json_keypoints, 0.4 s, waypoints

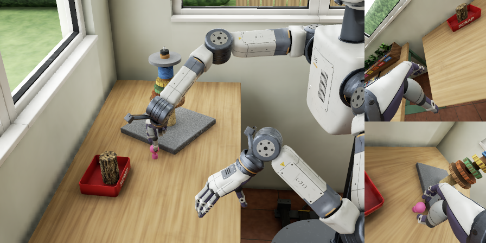R 659 -147 64, 0 0 -100, 13 -99 0, 44, tips 15 17 124, 24 76 125, 6 76 125, -10 40 66, -21 39 59. L 492 320 161, 0 0 -100, -100 0 0, 96, tips 15 12 123, 21 -106 124, 4 -106 125, -13 -107 122, -28 -104 102. Base. Camera 658 1204 958, -7 -86 -51, -99 10 -3
{"right": {"points": [658.8, -147.3, 183.9, 654.4, -115.4, 63.9, 662.7, -179.0, 63.8], "thumb": [15.0, 17.1, 124.1], "index": [24.1, 76.3, 125.2], "middle": [5.9, 76.2, 125.2], "ring": [-9.9, 40.1, 66.1], "little": [-21.3, 39.3, 59.3]}, "left": {"points": [492.0, 320.4, 281.3, 434.0, 320.5, 161.3, 550.0, 320.4, 161.3], "thumb": [15.0, 12.0, 123.1], "index": [21.1, -105.7, 124.2], "middle": [4.0, -106.2, 125.3], "ring": [-12.6, -106.9, 121.5], "little": [-28.2, -104.4, 102.2]}, "base": [0.0, 0.0, 0.000]}

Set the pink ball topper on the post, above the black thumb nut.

{"right": {"points": [659.0, -148.1, 166.9, 656.2, -127.3, 46.9, 661.6, -168.5, 46.8], "thumb": [15.0, 27.0, 124.2], "index": [23.7, 67.1, 125.3], "middle": [5.9, 67.1, 125.2], "ring": [-9.9, 40.1, 65.6], "little": [-20.8, 38.6, 58.6]}, "left": {"points": [492.0, 320.3, 281.5, 434.0, 320.5, 161.5, 550.0, 320.4, 161.5]}, "base": [0.0, -0.1, 0.000]}
